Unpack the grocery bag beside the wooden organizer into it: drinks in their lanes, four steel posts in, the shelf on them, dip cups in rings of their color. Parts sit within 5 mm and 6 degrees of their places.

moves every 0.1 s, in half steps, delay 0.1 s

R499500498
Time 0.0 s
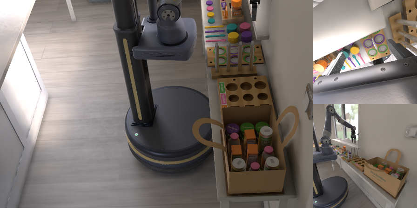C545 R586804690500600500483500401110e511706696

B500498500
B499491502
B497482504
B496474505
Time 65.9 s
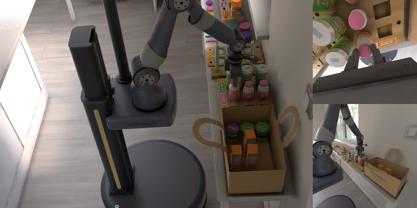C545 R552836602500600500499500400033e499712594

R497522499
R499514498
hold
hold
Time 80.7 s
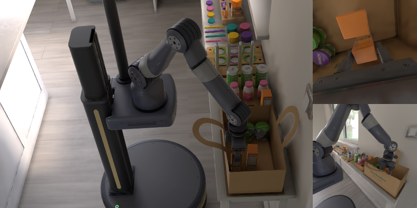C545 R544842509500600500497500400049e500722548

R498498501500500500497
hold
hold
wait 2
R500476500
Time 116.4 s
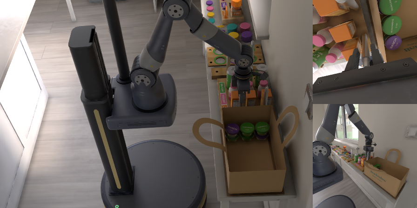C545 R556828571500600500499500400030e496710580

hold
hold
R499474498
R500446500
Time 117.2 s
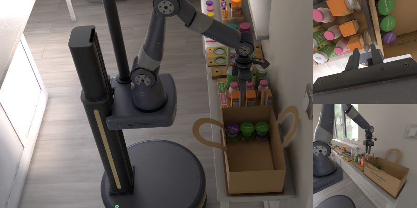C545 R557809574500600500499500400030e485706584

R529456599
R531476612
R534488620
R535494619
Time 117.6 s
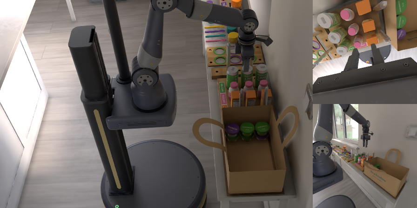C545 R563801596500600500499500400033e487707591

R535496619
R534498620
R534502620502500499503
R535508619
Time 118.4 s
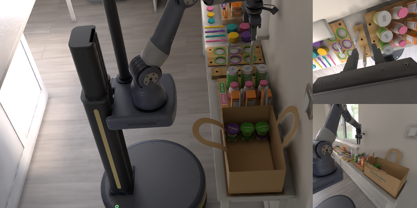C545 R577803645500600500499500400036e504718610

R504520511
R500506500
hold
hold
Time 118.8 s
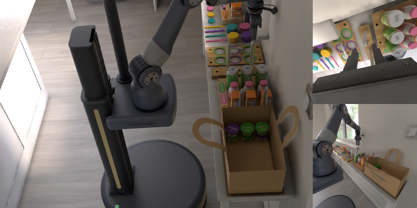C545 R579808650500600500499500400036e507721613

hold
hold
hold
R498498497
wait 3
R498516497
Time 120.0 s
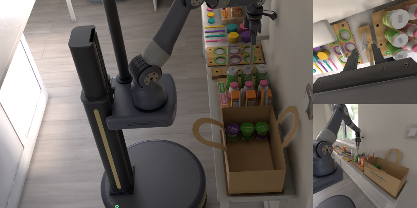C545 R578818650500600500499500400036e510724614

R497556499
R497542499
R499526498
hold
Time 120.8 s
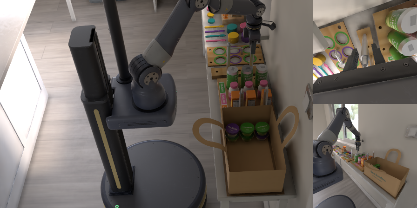C545 R578828650500600500499500400034e513727616

hold
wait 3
R498498497500500500492
hold
hold
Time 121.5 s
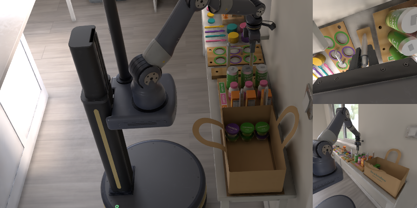C545 R578828650500600500499500400017e513727616

R499498498
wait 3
R499474498
R499446494
R502430476
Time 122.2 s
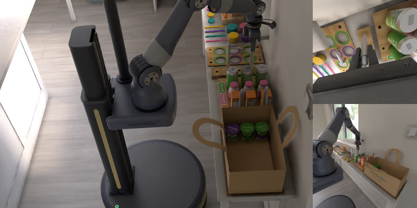C545 R578823649500600500499500400017e511725615

R506432455
R511458433
R512488423
R508516439
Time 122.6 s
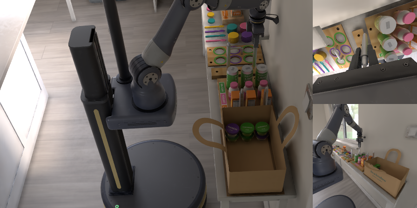C545 R581814637500600500499500400017e509721608

R503530470
R501524490
hold
hold
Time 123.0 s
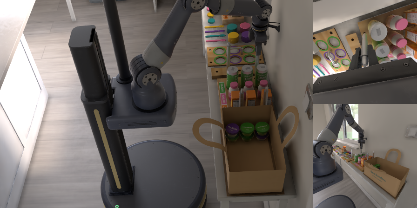C545 R582819633500600500499500400017e511722606

hold
R502500499
R505502501
R503506501
R500510500
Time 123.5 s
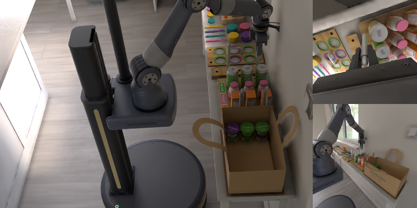C545 R583819633500600500499500400017e511722607

R499512498
R499512498
R497516499
R497522499
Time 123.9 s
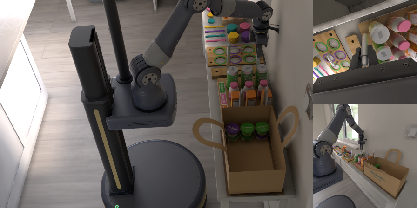C545 R583823633500600500499500400017e513723607

R496528498
R498538497
hold
R496538498
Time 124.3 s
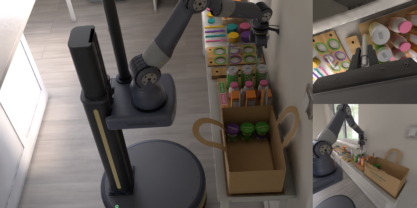C545 R583824633501600500499500400018e513724607

hold
hold
R496514498
R496494498
R496476498
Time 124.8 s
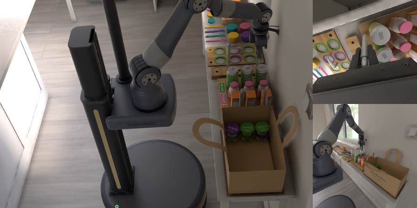C545 R583824633501600500499500400017e513724607

R499462498
R499472498
hold
hold
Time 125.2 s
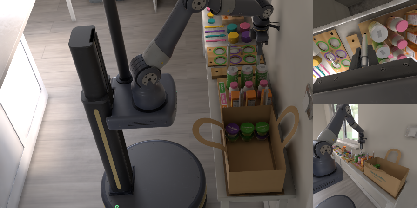C545 R583818633500600500499500400017e511722607

hold
hold
R497502499502500499500
R497508499501500497500
R499514498501500497500
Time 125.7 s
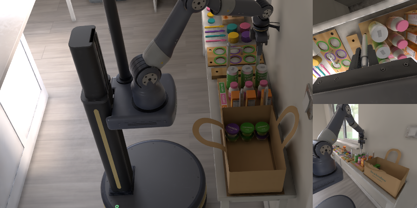C545 R583820633501600500499500400017e511722607

R499518498
R499520498
R496522498
R497524499
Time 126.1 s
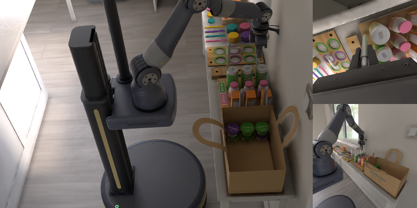C545 R583824633501600501499501400017e513723607

R497528499
R499532498
hold
hold
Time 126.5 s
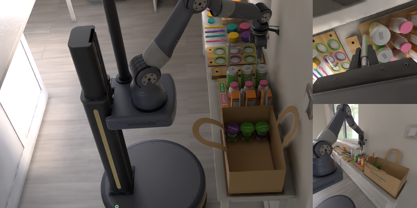C545 R583824633502600501499501400017e513723607

hold
R496512498
R496492498
R496474498
R499462498
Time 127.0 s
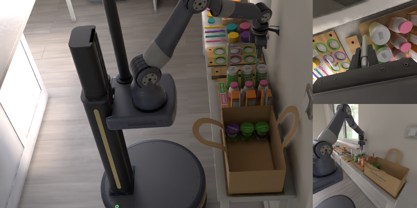C545 R583822633501600501499501400017e512723607

R499472498
hold
hold
hold
R499502498
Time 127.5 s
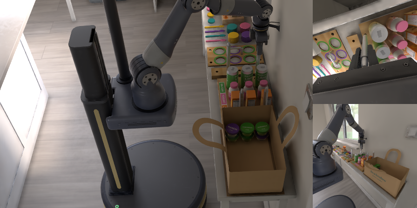C545 R583818633501600501499501400017e511722606

R500508500
R499514498
R499518498
R499520498
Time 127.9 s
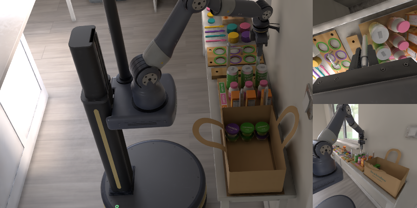C545 R583822633501600501499501400017e512723607

R499522498
R499526498
R497526499
R497528499
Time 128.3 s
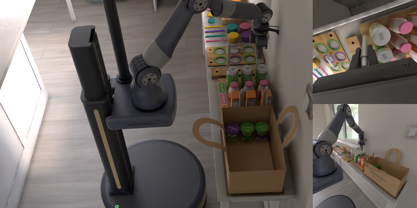C545 R583824633502600501499501400017e513724607

hold
R498530497
hold
R496526498
R497510499
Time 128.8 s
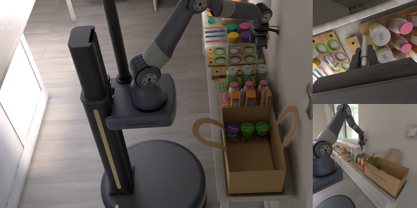C545 R584824633502600501499501400017e513724607

R495492499
R489484497501500497500
R485480498501500495500
R487486498500500496500
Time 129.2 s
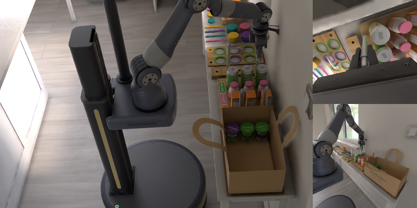C545 R582822633503600501499501400017e510721606

hold
hold
hold
R500502500
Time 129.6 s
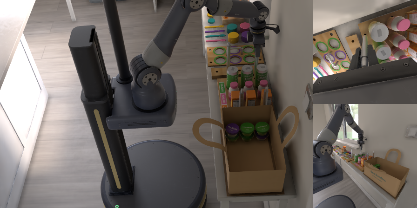C545 R581821633504600500499501400017e510721606

R502504499
R501508497
R499512498
R497518499
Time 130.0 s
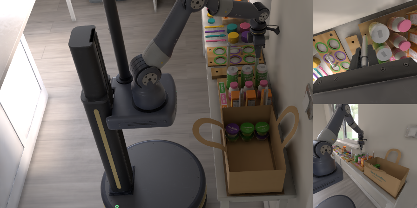C545 R582823633504600501499501400017e511722607

R497522499
R498526497
R498524497
R499512498
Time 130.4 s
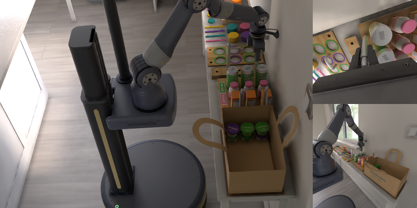C545 R582829633504600501499501400017e513723608

hold
R497502499
hold
R497502499500500500513
hold
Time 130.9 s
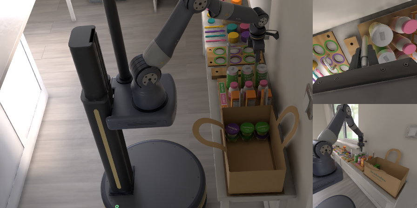C545 R582829633505600500499500400017e513724608

R499502498
hold
hold
hold
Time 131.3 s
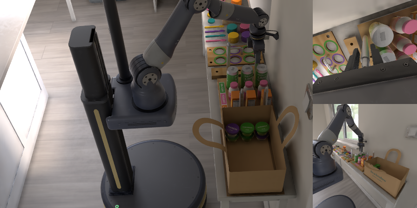C545 R582829633504600500499500400030e513724608

hold
hold
R497476499
R497448499
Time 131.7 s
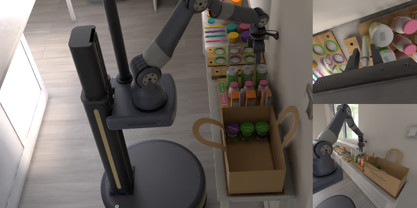C545 R582828633504600500499500400030e512723607

R494418501
R487402505
R465404519501500502500
R438424532499500503504
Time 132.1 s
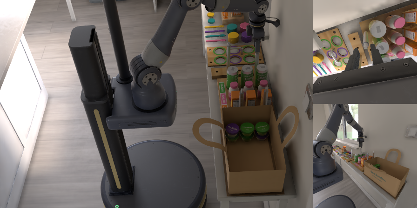C545 R578808635504600501499501400030e503716605

R417450544499500503500
R403472553500500504505
R403496553500500504500
R418516546500500504500
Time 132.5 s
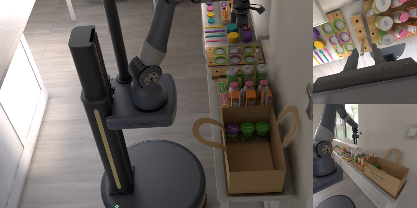C545 R559802646502600500499500400036e490710606

R446530530
R473534514
R490522503
R497506499
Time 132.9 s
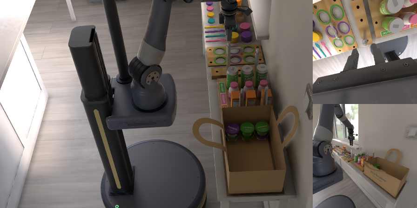C545 R551808651500600500499500400036e488710608

hold
hold
R499516498
R499536498
R499550498
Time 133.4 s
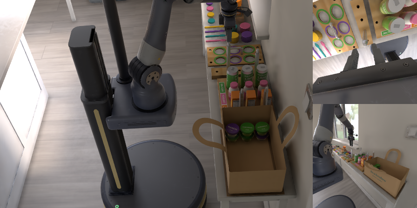C545 R551811651500600500499500400036e490711609

R501556497
R498560497
R499554498
R499542498
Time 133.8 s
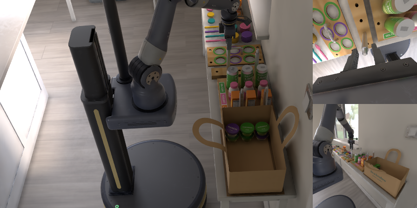C545 R551823650500600500499500400036e495714613

R499526498
R499512498
hold
hold
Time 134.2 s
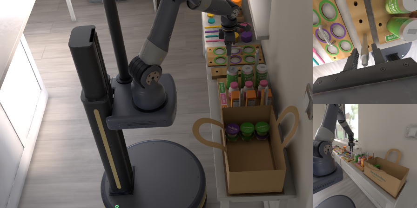C545 R551828651500600500499500400036e497715614

R499498498500500500476
hold
hold
hold
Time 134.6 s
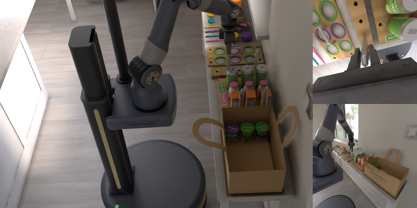C545 R551828651500600500499500400018e497715614

hold
hold
R499498498500500500492
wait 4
R498476497
R499452494
R505434481
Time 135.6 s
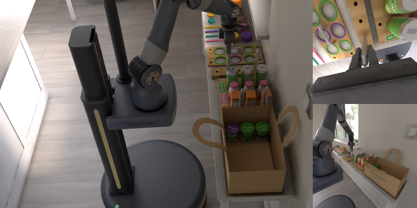C545 R551825650500600500499500400017e495713612

R510432466
R512452458
R514478452
R515498447
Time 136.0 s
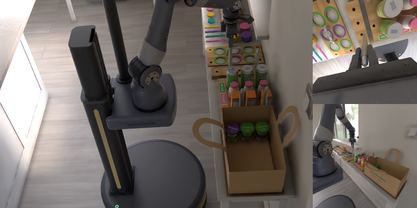C545 R553813643500600500499500400017e491710606

R515508447
R512522461
R506530478
R501522490
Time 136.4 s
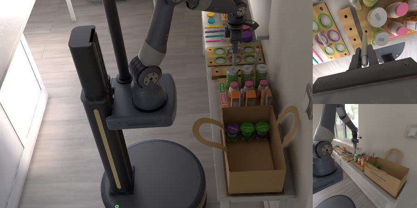C545 R556816634500600500499500400017e492710604

hold
hold
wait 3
R500500500
hold
